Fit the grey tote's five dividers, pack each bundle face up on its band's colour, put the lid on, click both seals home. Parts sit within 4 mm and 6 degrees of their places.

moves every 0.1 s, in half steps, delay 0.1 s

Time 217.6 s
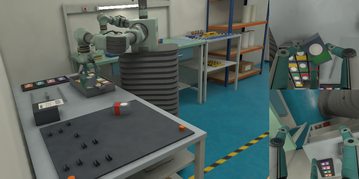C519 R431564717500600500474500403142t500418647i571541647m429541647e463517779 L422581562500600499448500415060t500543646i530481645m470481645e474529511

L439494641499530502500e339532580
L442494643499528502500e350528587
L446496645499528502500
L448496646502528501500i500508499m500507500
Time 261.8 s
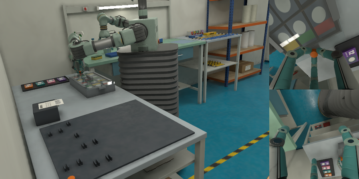C519 R431564717500600499474499403142t500418647i571541647m429541647e463516779 L386594651500600499415500447016t500516646i514492646m485492645e410545586

hold
hold
Lt500497499i496501499m505502498
Lt500499500i499500500m501500500
Lt500502500i501499500m499499500
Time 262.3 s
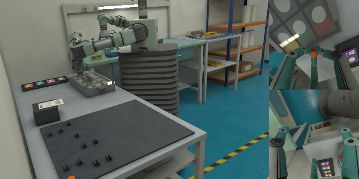C519 R431564717500600499474499403142t500418647i571541647m429541647e463516779 L386594651500600499415500447017t500516646i515492646m485492646e410545586

Lt500503500i502499500m498499500
Lt500504500i503498500m497498500
Lt500504500i503498500m497498500
Lt500504500i503498500m498499500
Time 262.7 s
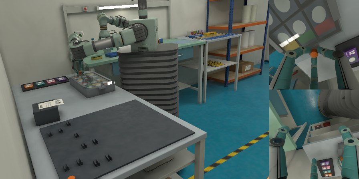C519 R431564718500600499474499403142t500418647i571541647m429541647e463516779 L386595651500600499415500447024t500520646i517491646m482490646e410545586

Lm499499500
Li502499500m499499500
Lt500501500
L501490498m499499500
L503478499502500501500m499499501
L503468499t500495500i496502500m503502501
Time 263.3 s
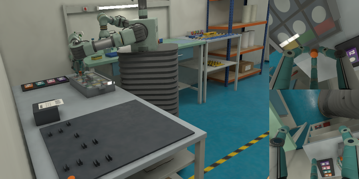C519 R431564717500600499474499403142t500418647i571541647m429541647e463516779 L386595651500600499415500447030t500523646i520489646m480489646e410545586

L503466499
L503474499t500495500m504503500
Lt500495500i496502500m505503500
L503492497
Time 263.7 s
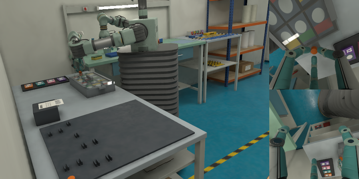C519 R431564717500600499474499403142t500418647i571541647m429541647e463516779 L386590651500600500415500447022t500518646i517490646m483490647e409543585

Lt500498499i497502499m504502498
Lt500495498i494504497m507504496
Lt500496500i497502500m504502500
hold
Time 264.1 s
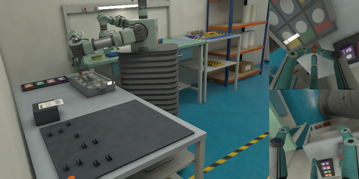C519 R431564717500600499474499403142t500418647i571541647m429541647e463516779 L387590651500600500415500447012t500514646i513493645m488494645e409542585

Lt500498501i499500502m501500502
Lt500496501i497501501m503502501
Li496502500m504502500
Lt500495500i496503500m505503500
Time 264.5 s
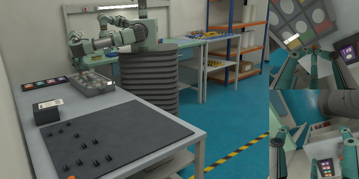C519 R431564717500600499474499403142t500418647i571541647m429541647e463516779 L387590651500600500415500447005t500510647i510494647m491495647e409542585

Lt500496500i496503500
L501500498i495503500
L501504498t500495497i495503497m506504496
L501510498t500494497i494503496m507504496
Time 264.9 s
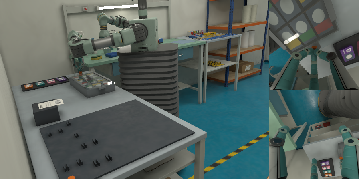C519 R431564717500600499474499403142t500418647i571541647m429541647e463516779 L387590651500600500415500447000t500507648i507496648m493496648e409542585

L503514499t500494497
L503518499i494503497m507505497
L503522499t500492496i491505495m510506495
L503528499
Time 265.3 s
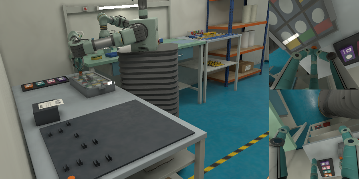C519 R431564717500600499474499403142t500418647i571541647m429541647e463516779 L386590651499600500415500447000t500507647i507496647m494496647e409543585

L503532497
L503534497
hold
L502530496
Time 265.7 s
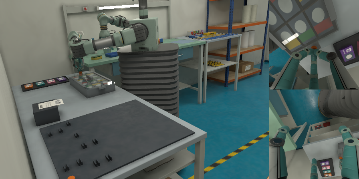C519 R432564717500600499474499403142t500418647i571541647m429541647e463516779 L386591651499600500415499447000t500506647i507496647m495496647e409543585

L502520496
L503510497
L503500497
L503494497t500494497i493504496m507505496
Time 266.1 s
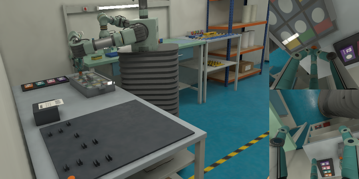C519 R431564718500600499474499403142t500418647i571541647m429541647e463517779 L386591651499600500415500447000t500506647i507496647m495496647e409543585

Lt500503499i501499498m498500498
Lt500513499i510494499m488494499
Lt500516500i513492500m486492500
Lm488493501
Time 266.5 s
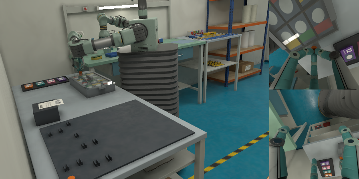C519 R431564717500600499474499403142t500418647i571541647m429541647e463516779 L386590651500600500415500447011t500514646i511493646m489494646e409542585

Lt500506500
hold
hold
L501502498
L501508498
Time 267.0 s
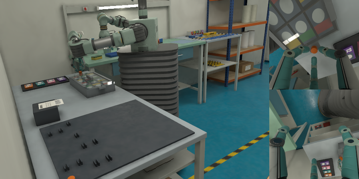C519 R431564718500600499474499403142t500418647i571541647m429541647e463516779 L387590651500600500415500447031t500523646i520488647m480488647e409542585

L503516499
L503520499
L503518499t500492500i493504500m508505500
L501512498t500488500i490506500m511506500
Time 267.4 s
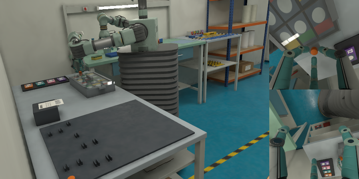C519 R431564717500600499474499403142t500418647i571541647m429541647e463516779 L387593651500600500415500447030t500523646i520488647m480488647e409543585

L501506498t500495500i496502499m503502499
Lt500497498i495503497m505503496
Lt500496497i494504496m507505495
hold
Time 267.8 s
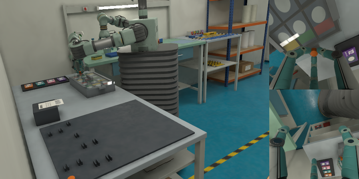C519 R431564717500600499474499403142t500418647i571541647m429541647e463516779 L386594651500600500415500447018t500517646i515491646m485491646e410545585

Lm506504497
hold
hold
hold
L503496499
L503494499
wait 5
L503494499
hold
hold
Lt500498499i497501499m503502499
Lt500499500i499500500m501500500
Lt500501500i501499500m499499500
Lt500503500i502499500m498499500
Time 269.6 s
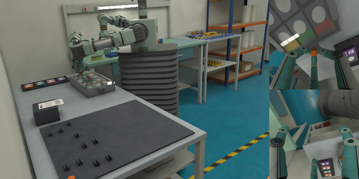C519 R431564717500600499474499403142t500418647i571541647m429541647e463516779 L386594651500600500415500447019t500518647i515491646m485491647e410544585

Lt500504500i504498500m497498500
Li503498500m497498500
Lt500503500m497498500
Li502499500
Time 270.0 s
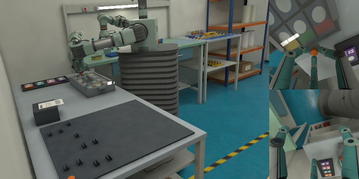C519 R431564718500600499474499403142t500418647i571541647m429541647e463516779 L387593651500600500415500447026t500522647i518489647m482490647e410544585

hold
hold
L501490498m499500500
L501476498
L501460498
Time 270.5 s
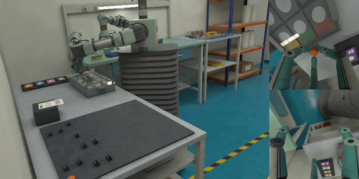C519 R431564717500600499474499403142t500418647i571541647m429541647e463516779 L387593651500600500415500447031t500523647i520488647m480488647e410544585

L503448499
L503446497
L503450497
L503464497
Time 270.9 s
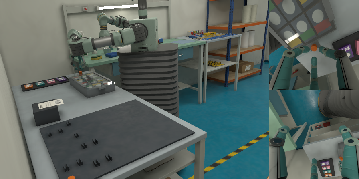C519 R431564717500600499474499403142t500418647i571541647m429541647e463516779 L386586651500600500415500447031t500523647i520488647m480489647e409540585

L503478499
hold
L501494498
L501496498
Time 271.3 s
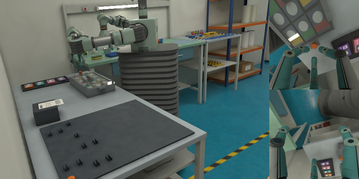C519 R431564717500600499474499403142t500418647i571541647m429541647e463516779 L387583651500600500415500447031t500523647i520488647m480489647e409537585

hold
hold
hold
hold
L501500498
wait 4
B499501499
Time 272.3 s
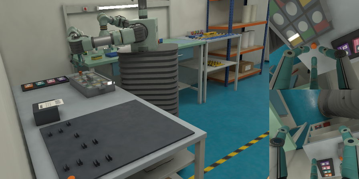C519 R431564717500600499474499403142t500418647i571541647m429541647e463516779 L386583651500600500415500447031t500523647i520488647m480489647e409537586

B495504498
B489509495
B482514492
L508494493 B476519488
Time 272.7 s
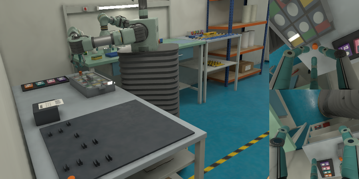C519 R434565716500600499473499404142t500418647i571541647m429541647e465516778 L388583650500600499415500448031t500523647i520488647m480489647e410537584

B470523486
B465528483
B460532481
B456535478
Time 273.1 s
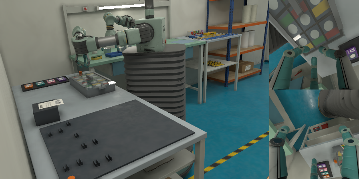C519 R445564709500600499470499405142t500418647i571541647m429541647e479516769 L398583644500600500413500451031t500523647i520488647m480489647e417537577

B452538476
B448542474
B445545473
B442547472
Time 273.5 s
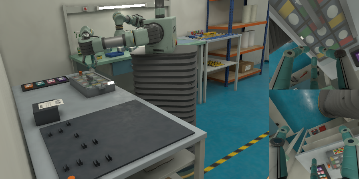C519 R468564694500600499463499407142t500418647i571541647m429541647e503516753 L415583633500600500409500458031t500523647i520488647m480489647e428537566

B441548471
B439549471
B439549470
B439549470
